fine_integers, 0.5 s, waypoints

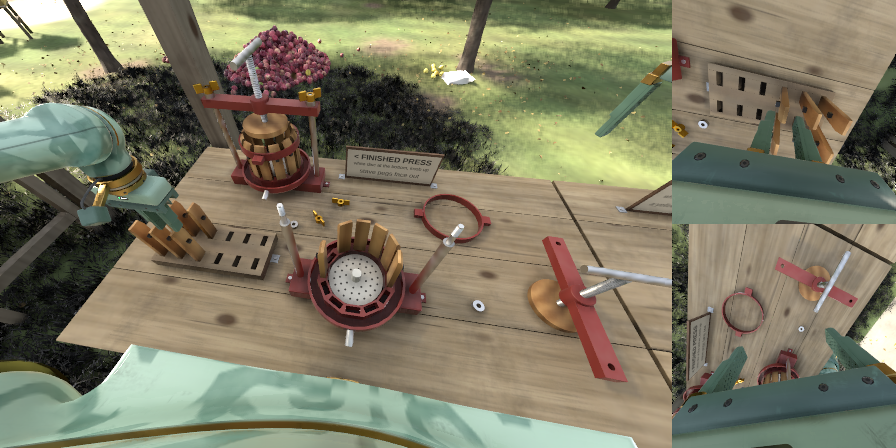R 470 -384 1172, 0 0 -100, -83 -56 0, 110. L 367 408 974, 0 1 -100, 0 100 1, 26. Base. Head 9 54. Camera 137 11 1368, 58 9 -81, 15 -99 0
47038,-38350,117235,-27758,14663,71,11000,36686,40771,97417,35,-31391,-97,2612,0,0,0,1518,9413

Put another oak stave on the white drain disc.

47052,-38361,117220,-27758,14663,76,11000,36702,40663,92943,167,-31416,-1,2612,1,0,-1,1493,9417
